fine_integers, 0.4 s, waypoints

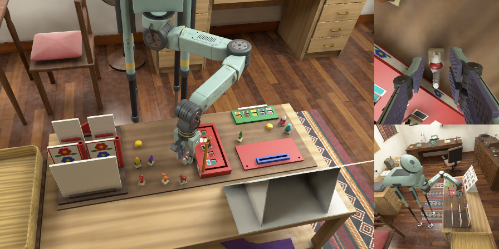R 708 54 789, -1 1 -100, -71 -71 0, 32. Base. Camera 1439 -100 1782, -66 14 -74, 15 99 5
70755,5366,78899,-28967,11973,204,3242,0,0,0

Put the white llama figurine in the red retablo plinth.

70754,5428,77179,-28964,11958,164,3242,-3,9,0
